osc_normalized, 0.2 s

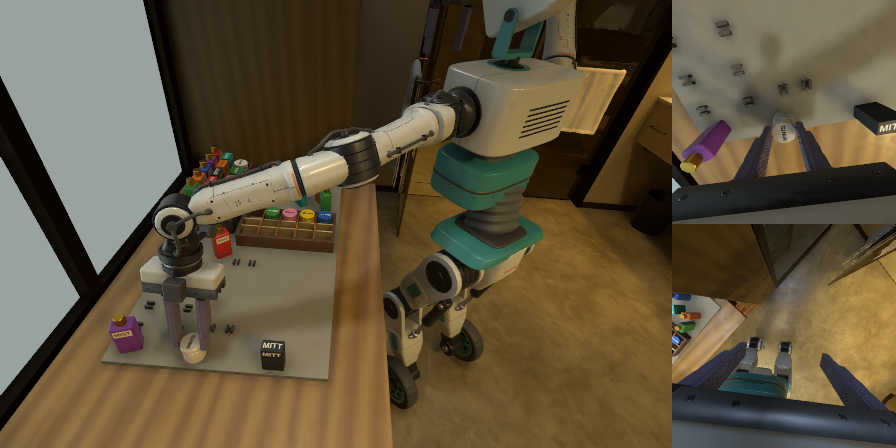R 362 -87 442, 0 0 -100, 0 -100 0, 128. L -2 858 58, -17 14 -98, -62 -78 0, 41. Base. Camera -470 880 664, 64 -47 -61, -55 -83 6

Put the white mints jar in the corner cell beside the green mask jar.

[0.000, 0.000, 0.000, 0.000, 0.000, 0.000, -1.00, 0.075, -0.061, 0.142, 0.001, 0.000, 0.082, 0.41, 0.000, 0.000, 0.000]
